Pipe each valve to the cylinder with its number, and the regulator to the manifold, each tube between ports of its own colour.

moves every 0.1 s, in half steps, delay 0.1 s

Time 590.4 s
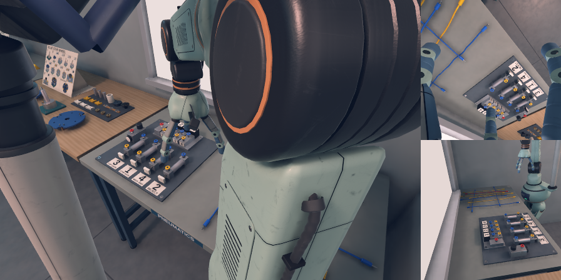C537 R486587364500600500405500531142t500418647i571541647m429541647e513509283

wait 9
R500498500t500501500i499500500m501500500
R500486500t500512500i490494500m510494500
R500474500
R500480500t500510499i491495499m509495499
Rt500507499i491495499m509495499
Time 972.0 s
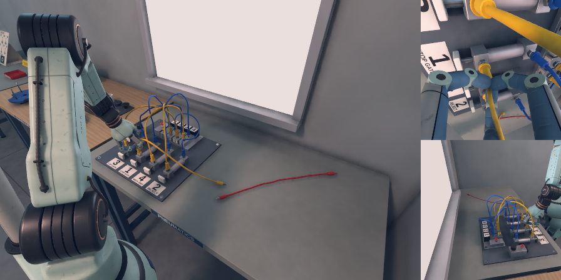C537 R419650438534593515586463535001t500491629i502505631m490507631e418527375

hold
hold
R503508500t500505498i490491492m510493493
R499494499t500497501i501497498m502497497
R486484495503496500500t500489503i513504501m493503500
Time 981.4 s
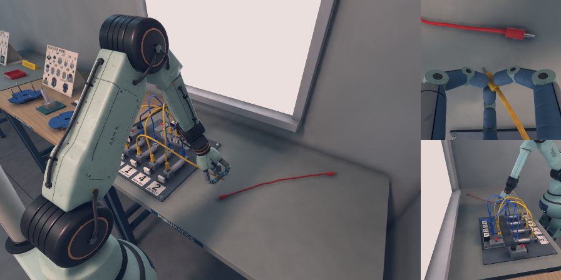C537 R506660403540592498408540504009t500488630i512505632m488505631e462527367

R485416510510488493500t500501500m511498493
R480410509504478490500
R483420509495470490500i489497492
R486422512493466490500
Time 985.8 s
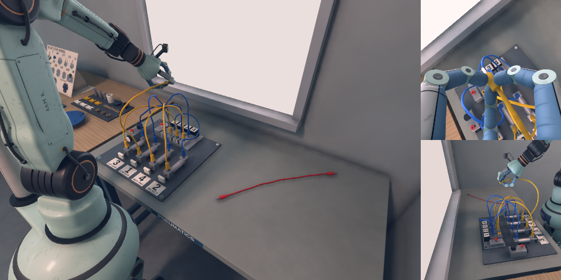C537 R459585459554572543493555417010t500487632i512506632m488506631e413502354

hold
hold
hold
R482498516494486495500i487498492
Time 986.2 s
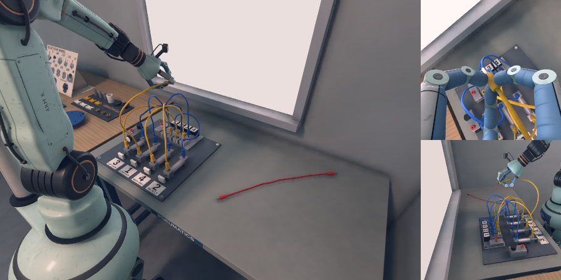C537 R459585459554572543493555417010t500487632i512506632m488506631e413502354

R463496531487474491500
R456496538484470488500
R456496538484470488500
R456496538485470486500
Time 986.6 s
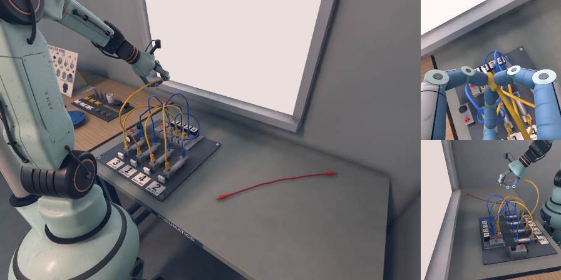C537 R451584466551573546512547413010t500487632i512506632m488506631e413503357

R456496538485468486500
R456496538487468488500
R456496538487470488500
R455496540485470486500
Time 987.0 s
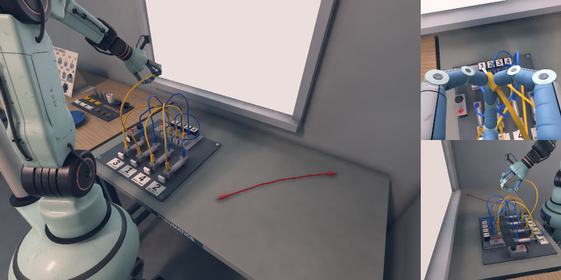C537 R441583474547573550537535414010t500487632i512506632m488506631e413503362

R455498540485470486500
R455500540487470485500
R455506540487470485500
R457516537484472485500t500500499
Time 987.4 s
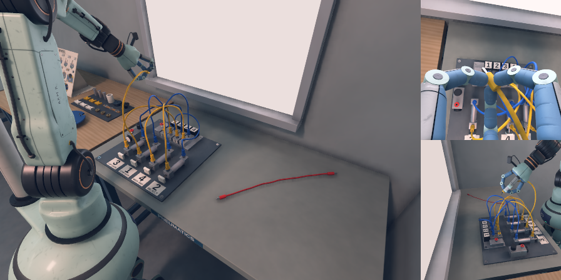C537 R430583483544573552559519422010t500487632i512506632m488506631e412505369

R463524534483472486500
R470536529480474486500
R478544520478476485500
R486552512475478485500
